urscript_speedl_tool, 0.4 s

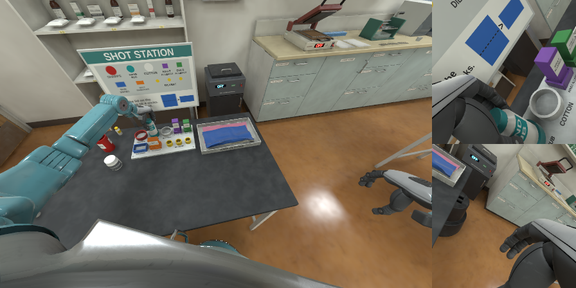R 435 405 139, 0 100 0, 23 0 97, 62, tips 15 8 124, 21 86 125, 4 85 125. L -340 518 547, -2 100 0, -19 -1 -98, 35, tips 16 -20 124, 21 -70 125, 4 -71 125. Base. Camera 608, 0 78 63, 100 0 0

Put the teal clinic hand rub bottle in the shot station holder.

speedl(in_tool([0.000, 0.000, 0.000, 0.00, 0.00, 0.00]), a=5) # right
rq_move(88) # right
set_thumb([0.000, 0.000, 0.000]) # right
set_index([0.000, 0.000, 0.000]) # right
set_middle([0.000, 0.000, 0.000]) # right
speedl(in_tool([0.000, 0.000, 0.010, 0.00, 0.00, 0.00]), a=5) # left
rq_move(200) # left
set_thumb([0.000, 0.000, 0.000]) # left
set_index([0.000, 0.000, 0.000]) # left
set_middle([0.000, 0.000, 0.000]) # left
set_base([0.000, 0.000, 0.000])
